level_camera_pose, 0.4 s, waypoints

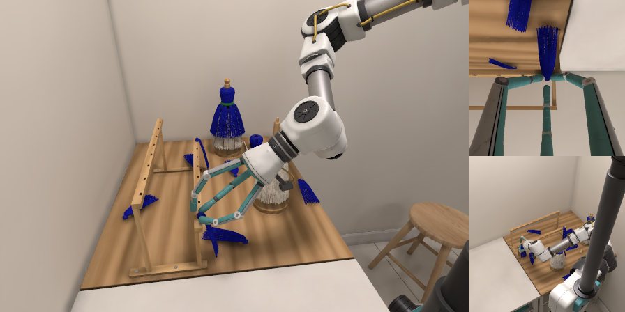R -67 377 427, -75 66 -10, -21 -38 -90, 17, tips 0 -15 199, 13 7 199, -14 8 199. Base. Camera 518, 0 49 87, 100 -1 0
R483594357425566490479462410017t500500500i500500500m500500500 B500500500

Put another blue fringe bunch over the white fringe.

R483595357425566490479462410000t500508497i489493496m510494497
